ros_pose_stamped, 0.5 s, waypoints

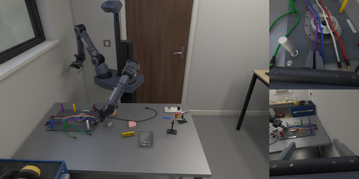R 237 -384 244, 90 30 -33, 32 -95 1, 110. L 591 118 25, 16 -69 -71, -98 -22 0, 5. Base. Camera 1440 993 972, -76 -43 -49, -48 88 -3
right_pose: {position: {x: 0.2372, y: -0.3839, z: 0.2440}, orientation: {x: -0.805, y: -0.134, z: -0.571, w: 0.089}}
right_gripper: {position: 0.1100}
left_pose: {position: {x: 0.5907, y: 0.1183, z: 0.0248}, orientation: {x: 0.723, y: -0.577, z: 0.297, w: 0.237}}
left_gripper: {position: 0.0052}
base: {forward: 0.0000, left: 0.0000, turn_left: 0.000}

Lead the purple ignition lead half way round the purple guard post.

right_pose: {position: {x: 0.2373, y: -0.3838, z: 0.2440}, orientation: {x: -0.805, y: -0.135, z: -0.571, w: 0.089}}
left_pose: {position: {x: 0.5909, y: 0.1176, z: 0.0639}, orientation: {x: 0.723, y: -0.577, z: 0.298, w: 0.237}}
left_gripper: {position: 0.0000}
base: {forward: 0.0000, left: -0.0001, turn_left: 0.000}
